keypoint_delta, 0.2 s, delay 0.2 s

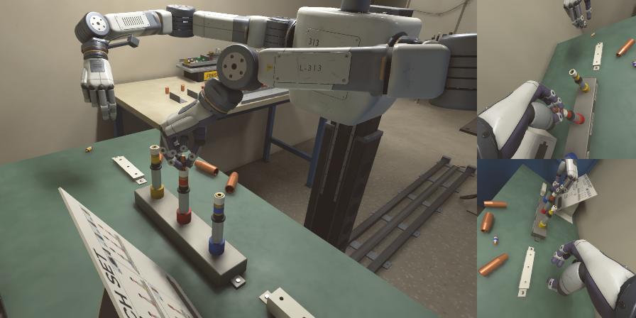R -329 330 825, 0 100 0, 36 0 -93, 30, tips 15 24 124, 24 69 125, 6 69 125, -10 40 66, -21 39 59. L -85 317 559, 0 100 0, 100 0 -10, 2, tips 16 -38 124, 24 -56 125, 5 -55 125, -10 -41 58, -21 -40 53. Base. Camera 502, 3 48 88, 100 -7 0

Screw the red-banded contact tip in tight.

R500500500498500505502500496t499500500i500500500m500500500r500500500l501500499 L499500498490500491508499510t499489496i499505498m500506497r499499499l500499498 B500500500
